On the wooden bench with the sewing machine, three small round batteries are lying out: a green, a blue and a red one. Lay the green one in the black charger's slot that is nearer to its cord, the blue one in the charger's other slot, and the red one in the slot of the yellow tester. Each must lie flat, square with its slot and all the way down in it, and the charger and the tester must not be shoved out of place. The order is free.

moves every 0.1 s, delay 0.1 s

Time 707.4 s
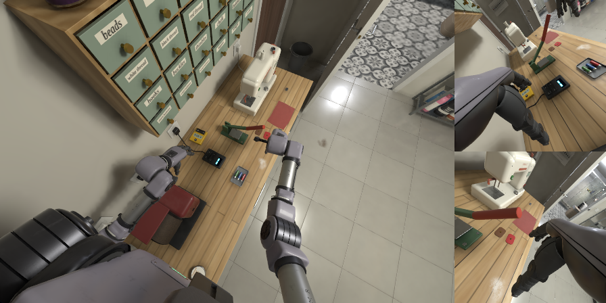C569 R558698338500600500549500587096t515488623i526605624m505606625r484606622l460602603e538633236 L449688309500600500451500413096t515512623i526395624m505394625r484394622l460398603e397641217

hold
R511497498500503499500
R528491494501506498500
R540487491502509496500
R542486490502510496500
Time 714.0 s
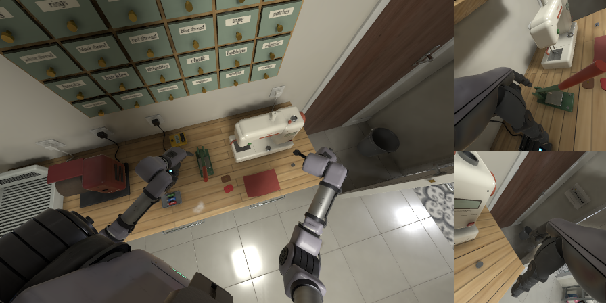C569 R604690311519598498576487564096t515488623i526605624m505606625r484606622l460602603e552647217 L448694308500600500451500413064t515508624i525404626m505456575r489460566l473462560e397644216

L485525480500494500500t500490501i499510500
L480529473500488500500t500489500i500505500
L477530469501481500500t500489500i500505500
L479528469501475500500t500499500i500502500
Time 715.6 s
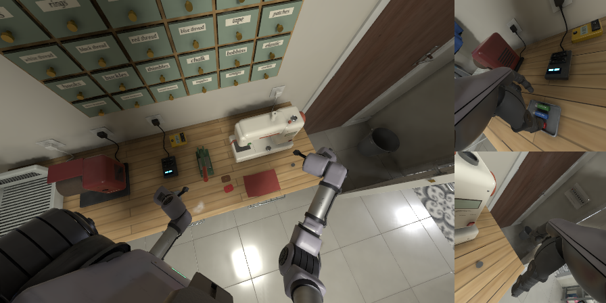C569 R604690311519598498576487564096t515488623i526605624m505606625r484606622l460602603e552647217 L425727275499600501592502461039t515490625i524417626m505456574r489460567l473462560e425644194

L495512492499464500500
L496511493499466500500
L497511494499470500500
L497510495499473500500
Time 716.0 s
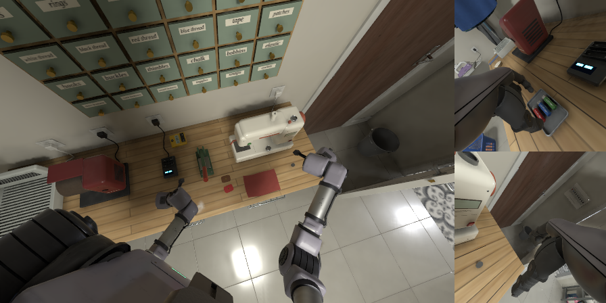C569 R604690311519598498576487564096t515488623i526605624m505606625r484606622l460602603e552647217 L423732271499600501600501510039t515490625i524417626m505456574r489460567l473462560e427649203

L498509497499477500500
L498508498499484500500
L499506499499490500500
L499504499500494500500
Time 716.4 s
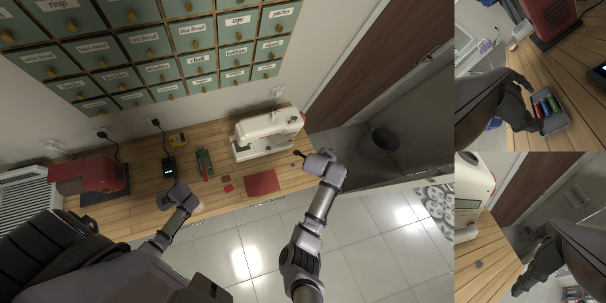C569 R604690311519598498576487564096t515488623i526605624m505606625r484606622l460602603e552647217 L422735270498600500594502534039t515490625i524417626m505456574r489460567l473462560e427651209

L500503500500497499500
hold
L500501500500499500500
hold
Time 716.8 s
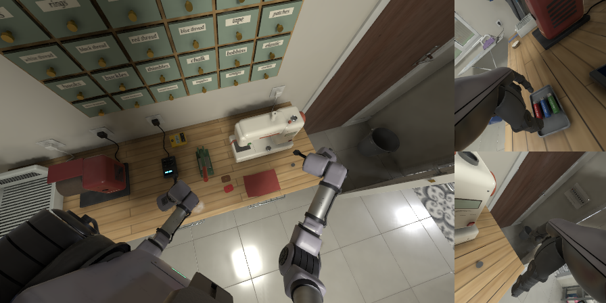C569 R604690311519598498576487564096t515488623i526605624m505606625r484606622l460602603e552647217 L422736270499600500593501538039t515490625i524417626m505456574r489460567l473462560e427652210

hold
hold
L499502501
L498505502500499500500
L496510503500498500500
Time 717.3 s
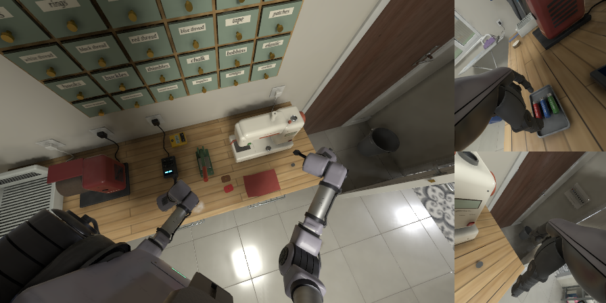C569 R604690311519598498576487564096t515488623i526605624m505606625r484606622l460602603e552647217 L421737270499600500592501538039t515490625i524417626m505456574r489460567l473462560e427652211

L496514503500498500500
L497515502
L499514501500499500500
L500511501
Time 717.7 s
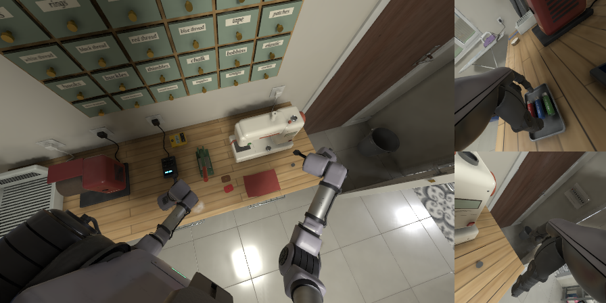C569 R604690311519598498576487564096t515488623i526605624m505606625r484606622l460602603e552647217 L420743271499600500591501540039t515490625i524417626m505456574r489460567l473462560e427653215

L500507500
L500504499
L500502500
hold
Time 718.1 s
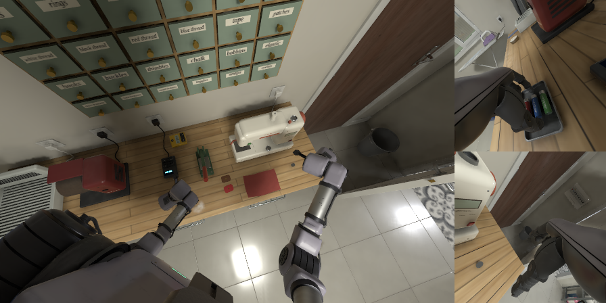C569 R604690311519598498576487564096t515488623i526605624m505606625r484606622l460602603e552647217 L420745271499600500591501541039t515490625i524417626m505456574r489460567l473462560e427653216

L500501500
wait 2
Li500502500
Lt500496500i500505500
Lt500493500i499508500
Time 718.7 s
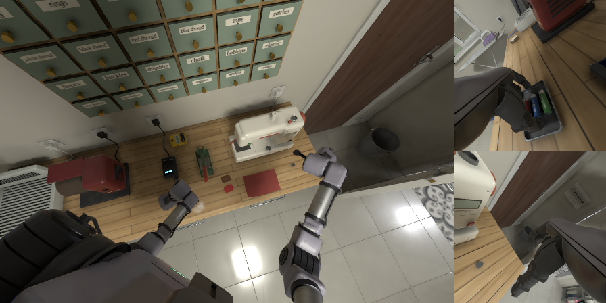C569 R604690311519598498576487564096t515488623i526605624m505606625r484606622l460602603e552647217 L420746271499600500591501541038t515490625i524418626m505456574r489460567l473462560e427653216

Lt500490500
Lt500492500i500505500
Lt500502500i500501500
Lt500500499i499506499r500500499l500500499
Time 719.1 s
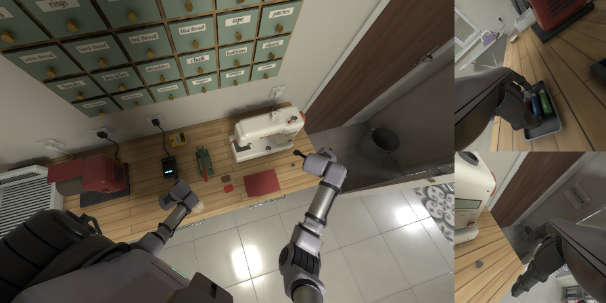C569 R604690311519598498576487564096t515488623i526605624m505606625r484606622l460602603e552647217 L420746271499600500591501541029t515483625i523423626m505456574r489460567l473462560e427653216

Lt500495499i499510498m500500497r500500497l500500497
L500498500t501493499
L500492501t501490499i499508499m500500497r500500497
L500485502500503500500m500500497r500500497l500500498
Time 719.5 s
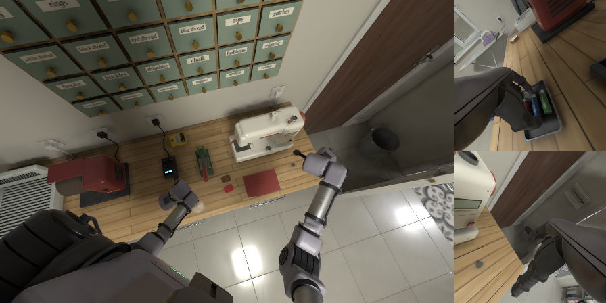C569 R604690311519598498576487564096t515488623i526605624m505606625r484606622l460602603e552647217 L420745271499600500591501541029t515486624i523426625m505456571r489460564l473462557e427653216

L498481506500512500500m500500497r500500497l500500498
L497480510500521500500m500500497r500500497l500500498
L496483515500529500500m500500497r500500497l500500498
L496486518500534500500
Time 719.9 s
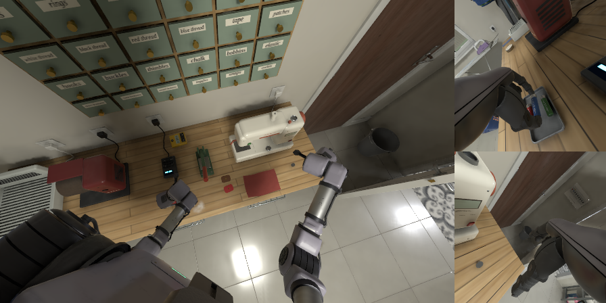C569 R604690311519598498576487564096t515488623i526605624m505606625r484606622l460602603e552647217 L419737275499600500598501520029t515485624i523426626m505456568r489460560l473462555e425651210

L496489519500535500500m500500497r500499497l500499498
L496491520501536500500
L495493520501536500500
L495494519501535500500t502491499m500499498r500499499l500499498
